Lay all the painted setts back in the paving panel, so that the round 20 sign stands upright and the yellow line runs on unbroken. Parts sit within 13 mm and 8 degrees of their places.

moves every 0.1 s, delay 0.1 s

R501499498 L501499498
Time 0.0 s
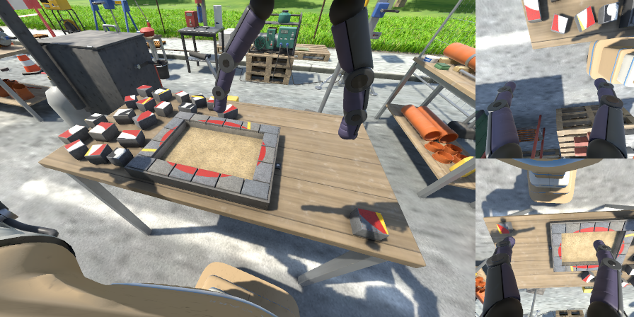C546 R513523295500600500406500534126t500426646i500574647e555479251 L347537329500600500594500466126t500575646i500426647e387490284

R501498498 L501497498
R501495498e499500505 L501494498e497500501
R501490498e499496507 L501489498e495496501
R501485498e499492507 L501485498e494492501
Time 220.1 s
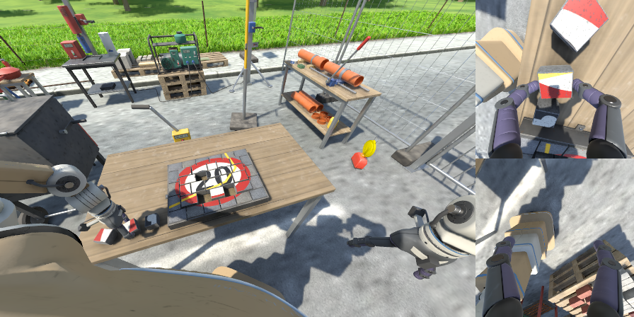C546 R597618278500600500588500453126t500426646i500574647e632525245 L395659311500600500438500578050t500536645i500469646e370544289

Lt500474492i500538484
Lt500472492i500538485
Lt500475493i500535487
L501498499t500477494i500533489
L501496499t500480495i500530490
L501489499t500481496i500529491
L501478499t500482496i500528492
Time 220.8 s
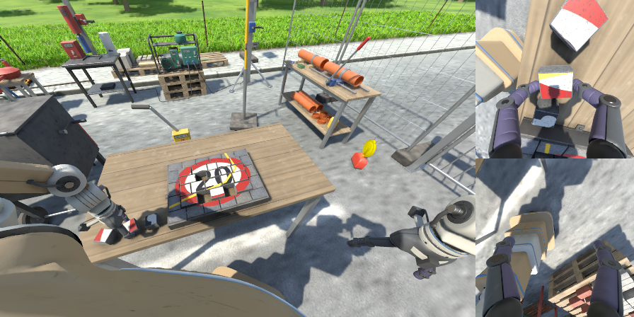C546 R597618277500600500588500453126t500426646i500574647e632525245 L396659311500600500438500578049t500535645i500470646e370544289

L501464499501502500500i500527492
L504454500501505500500t500482496i500526492
L516458506500514500500t500483497i500524493
L530468513499524501500t500484497i500523493
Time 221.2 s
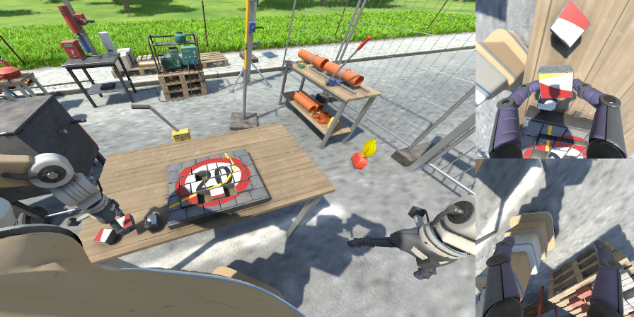C546 R597618277500600500588500453126t500426646i500574647e632525245 L396645311500600501440499580049t500535646i500470646e367538282

L544480520499534501500t500485497
L554489524500542500500i500522494e524517550
L556495525500545500500t500486497i500521494e531514553
L552497524500546500500e538511551
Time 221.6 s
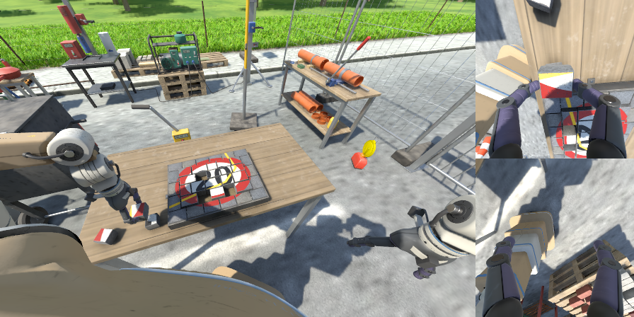C546 R597618278500600500588500453126t500426646i500574647e632525245 L413637319500600500484500599049t500536646i500470646e373542295

L551499521500546500500e541510546
L553498521501546500500e545506543
L552498522500545500500e548499539
L555499524500546500500e554494537
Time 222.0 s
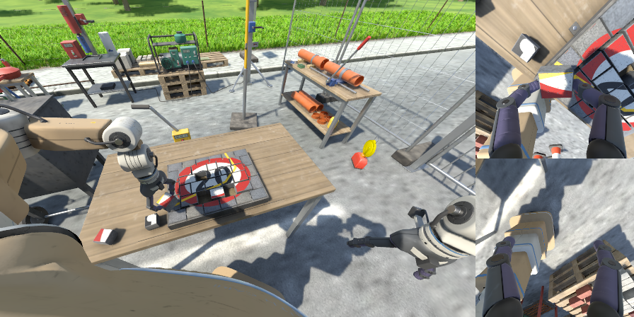C546 R597618277500600500588500453126t500426646i500574647e632525245 L435637329499600500550500587049t500536646i500470646e390546314

L552502523501540500500e555494530
L548505521501534499500e551500522
L536507516501524499500e540503514
L521508508500514499500
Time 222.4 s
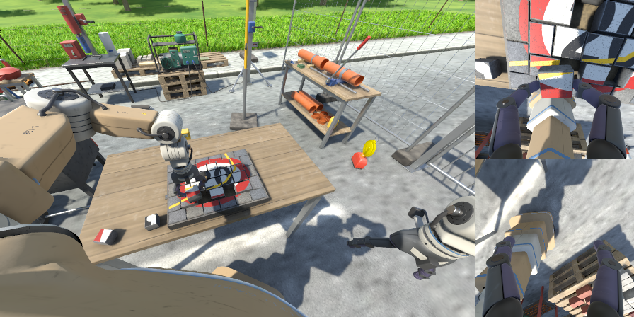C546 R596619277500600500588500453126t500426646i500574647e632526245 L458639340499600500591501541049t500536646i500470646e412545328

L510504503501506499500
hold
hold
L499498499500500500500
